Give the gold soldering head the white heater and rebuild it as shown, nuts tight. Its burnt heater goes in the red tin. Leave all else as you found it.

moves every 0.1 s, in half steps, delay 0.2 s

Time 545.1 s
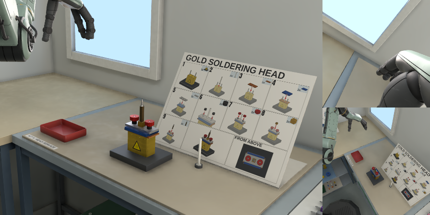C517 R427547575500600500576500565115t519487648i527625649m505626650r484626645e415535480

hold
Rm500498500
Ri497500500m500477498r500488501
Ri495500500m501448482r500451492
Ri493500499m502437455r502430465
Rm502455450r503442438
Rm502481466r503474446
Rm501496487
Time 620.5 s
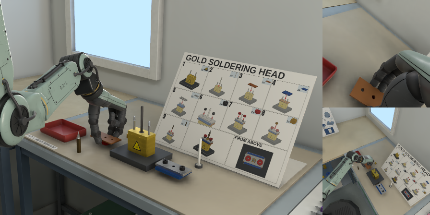C517 R463616534500600500564500577039t519527648i531584650m509585649r487552568e427562424

hold
R500500500t502512498i499494499m499495499
R500502500t500502500i500499500m500499500
Rt500499500i500501500m500501500
hold
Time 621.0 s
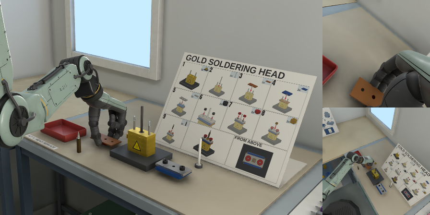C517 R463616534500600500564500577040t520526649i531585650m508585650r487552568e427562424

Rt500499500i500501500m500501500
Ri500501500m500501500
R500498500t500496500i500504500m500504500
R500494500t500499500i500502500m500502500r500499502
R500482500t500496500i500505500m500504500r500498505
R500472500t500494500i500507500m500506500r500497507
R500460500t500491500i500509500m500510500r500498507
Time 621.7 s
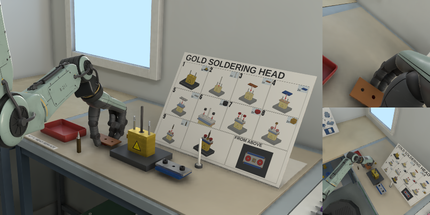C517 R463615534500600500564500577048t519522649i531589650m508589650r487551569e427562424

R500452500t500490500i500510500m500511500r500499506
R499458502t500489500i500510500m500511500
R499470502t500489500i500511500m500511500r500500502
R500484500t500489500i500511500m500511500r500500501
Rt500489500i500511500m500511500r500500501
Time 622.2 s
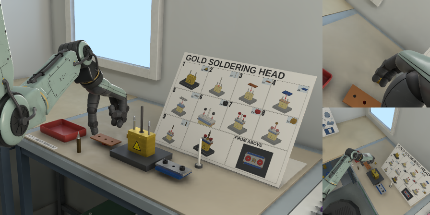C517 R463605534500600500564500577076t519508649i531604650m508604650r487549578e427562425

Rt500489500i499510500m500511500
Rt501490499i499510499m500510500
Rt501492499m500509500
Rt500495499i500505499
Ri498503499m499490500
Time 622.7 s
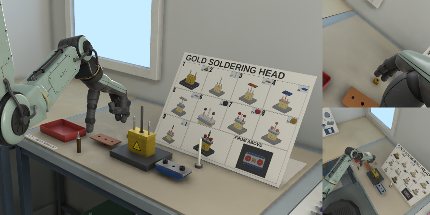C517 R463603534500600500564500577111t519491648i530621650m509622650r487549579e427562426

Ri494502500m497462491
Ri491500500m498438466
Ri492500500m500445449
Rm502470457
Rm501491478
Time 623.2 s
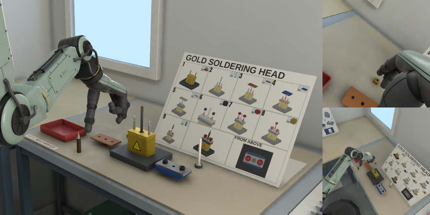C517 R463603534500600500564500577091t519487648i523625649m506570627r487549579e427562426

Rm501497492
Rm500499494
R500498500t500502501i499497501
R503488497t500505501i499494501
R509478493501500498500t500508501i500491501
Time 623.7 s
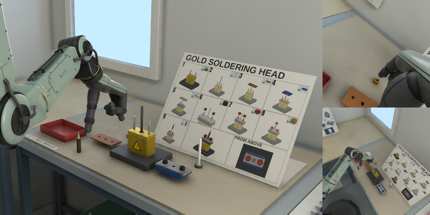C517 R463603534500600500564500577081t519487648i520623649m508552591r487549579e427562426

R522466483t500510501i500491500
R536456472t500509500
R551442461503500499500t500506500
R558436455t500504498i500497498
R561434454501502498500t500503498i500493499
